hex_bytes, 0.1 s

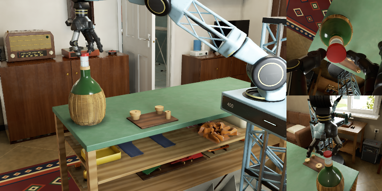R -305 237 1510, -2 100 -1, 53 2 85, 46, tips 0 -31 175, 30 105 171, 0 38 178, -30 105 171. Base. Camera 612, 0 30 95, 100 1 0

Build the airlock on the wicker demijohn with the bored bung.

800800800800800800CCC800800800800800800800800800800800800800800800
